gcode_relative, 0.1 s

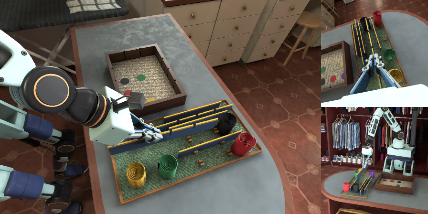R 549 -171 138, 60 6 -80, 11 -99 0, 2. Base. Camera 507 -398 567, 14 58 -80, 98 -19 3

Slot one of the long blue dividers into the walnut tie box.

G91 G1 X2.0 Y10.6 Z5.3 A0.0 B0.3 C-2.5 S0.1
